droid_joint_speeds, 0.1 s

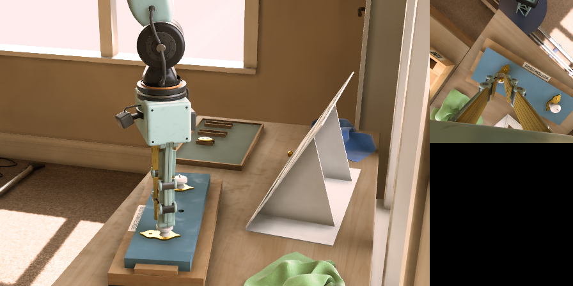R joints 2 35 133 -1 13 167, 583 -24 104, 0 0 -100, -19 98 0, 22. Torso joints 155. Base. Camera 558 -1182 705, 10 92 -37, 99 -10 1

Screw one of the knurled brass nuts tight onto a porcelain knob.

[0.00, 0.00, 0.00, -0.01, -0.01, -1.46, 0.88, 0.000, 0.000, 0.000, 0.00]
